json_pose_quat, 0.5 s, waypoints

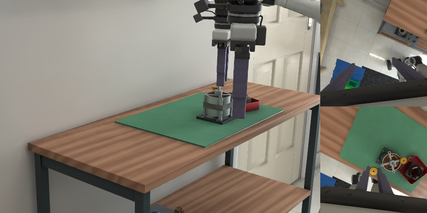R 450 -119 953, 0 1 -100, -19 -98 -1, 25. L 408 447 1045, 0 0 -100, 0 -100 0, 128. Base. Camera 432 1514 1343, 12 -95 -28, -99 -13 2
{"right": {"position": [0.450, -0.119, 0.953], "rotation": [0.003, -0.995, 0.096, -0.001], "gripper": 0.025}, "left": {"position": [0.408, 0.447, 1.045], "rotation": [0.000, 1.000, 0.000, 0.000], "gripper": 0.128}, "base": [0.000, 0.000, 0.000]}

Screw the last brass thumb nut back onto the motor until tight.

{"right": {"position": [0.450, -0.154, 0.933], "rotation": [-0.001, -0.924, -0.382, 0.001], "gripper": 0.000}}
